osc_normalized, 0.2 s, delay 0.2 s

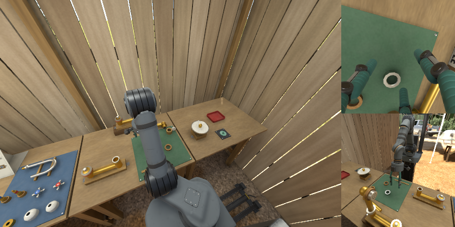R 562 115 137, 21 6 -98, 55 82 17, 74. Base. Camera 16 134 810, 69 -31 -66, -41 -91 0

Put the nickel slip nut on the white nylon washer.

[0.050, -0.172, -0.168, -0.034, 0.126, 0.156, -0.16, 0.000, 0.000, 0.000]
